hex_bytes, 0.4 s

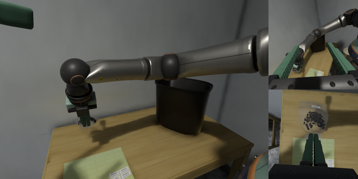R -175 288 426, -14 90 40, 95 0 32, 2. L -138 -23 167, 61 17 77, 76 13 -64, 80. Camera 433, -1 36 93, 100 2 0

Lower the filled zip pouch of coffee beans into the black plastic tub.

800800800800800800F21800800800800800800000
